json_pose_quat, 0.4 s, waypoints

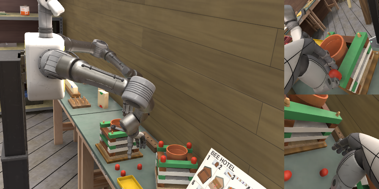R 464 -202 114, 0 -1 -100, 71 70 0, 104, tips 8 -15 130, 25 117 132, 7 117 133, -11 118 128. L 511 85 198, 0 0 -100, 50 86 0, 17, tips 15 -32 134, 25 -65 136, 7 -65 135, -12 -60 132. Camera -37 -1546 926, 34 88 -33, 94 -34 7
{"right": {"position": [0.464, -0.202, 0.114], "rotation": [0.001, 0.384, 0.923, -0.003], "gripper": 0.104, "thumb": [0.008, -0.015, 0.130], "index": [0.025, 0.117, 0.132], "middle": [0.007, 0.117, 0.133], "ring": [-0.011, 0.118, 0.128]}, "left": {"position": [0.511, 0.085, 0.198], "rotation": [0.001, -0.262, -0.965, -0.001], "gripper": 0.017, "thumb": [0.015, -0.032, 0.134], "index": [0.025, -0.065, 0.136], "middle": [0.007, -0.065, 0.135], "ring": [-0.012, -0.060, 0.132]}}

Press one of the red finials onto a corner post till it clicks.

{"left": {"position": [0.511, 0.085, 0.188], "gripper": 0.002, "thumb": [0.015, -0.044, 0.131], "index": [0.024, -0.058, 0.133], "middle": [0.007, -0.060, 0.133]}}
